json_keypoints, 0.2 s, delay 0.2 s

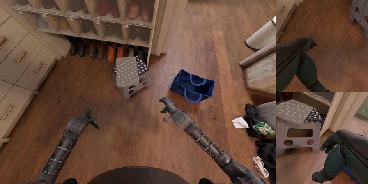R 371 -174 454, 7 26 -96, 100 -2 7, 64, tips 15 7 124, 21 86 125, 4 87 125, -13 87 122. L 272 322 439, -22 -19 -96, -74 -61 29, 96, tips 15 36 106, 21 -130 107, 4 -130 108, -13 -131 104. Base. Head 0 69. Camera 217 2 1150, 36 0 -93, 0 -100 0
{"right": {"points": [362.6, -205.3, 569.7, 329.0, -173.6, 451.2, 413.0, -175.0, 456.9], "thumb": [14.6, 7.3, 124.3], "index": [20.9, 86.4, 125.3], "middle": [4.0, 86.6, 125.1], "ring": [-12.5, 86.5, 121.9]}, "left": {"points": [297.9, 345.5, 553.5, 229.0, 286.9, 455.6, 314.3, 357.8, 421.8], "thumb": [15.3, 36.3, 106.0], "index": [21.0, -130.0, 107.1], "middle": [3.9, -130.4, 108.2], "ring": [-12.6, -130.6, 104.4]}, "base": [0.0, 0.0, 0.000], "head": [0.000, 1.198]}

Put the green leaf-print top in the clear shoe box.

{"right": {"points": [361.8, -208.5, 569.8, 328.0, -177.0, 451.3, 412.3, -178.4, 456.9], "thumb": [14.8, 7.9, 124.5], "index": [21.1, 86.1, 125.2], "middle": [4.1, 85.9, 125.4], "ring": [-12.5, 86.0, 121.9]}, "left": {"points": [297.1, 342.6, 552.8, 228.2, 283.9, 455.0, 313.5, 354.8, 421.1], "thumb": [15.4, 36.2, 106.1], "index": [20.9, -129.4, 106.7], "middle": [3.9, -130.3, 107.9], "ring": [-12.5, -130.6, 104.3]}, "base": [-15.8, -79.2, -0.101]}
